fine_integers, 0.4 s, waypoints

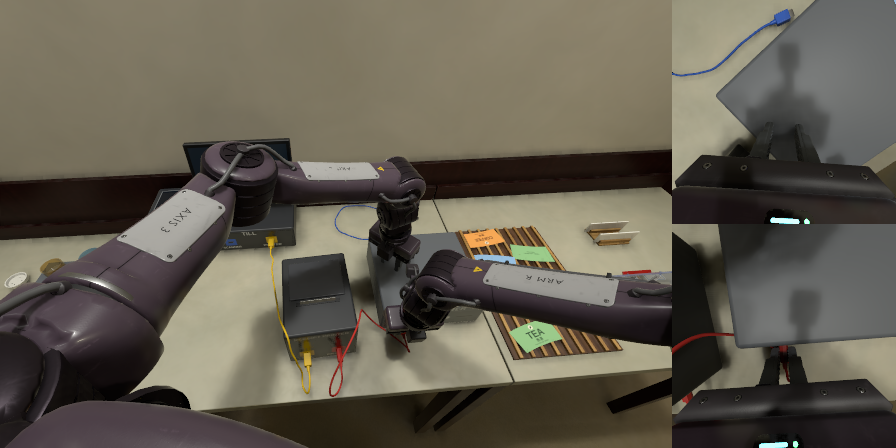R 466 8 51, 17 9 -98, 47 -88 0, 11. L 600 82 106, 13 -4 -99, -29 -96 0, 30. Base. Camera 123 32 735, 63 27 -73, 39 -92 0
46581,782,5100,-29885,-7502,-2980,1127,60007,8217,10620,30796,-4642,2130,3000,0,0,0

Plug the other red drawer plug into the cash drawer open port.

48038,1371,5045,-29851,-7434,-3154,0,59736,8054,9354,30785,-4644,2134,3004,2,8,6
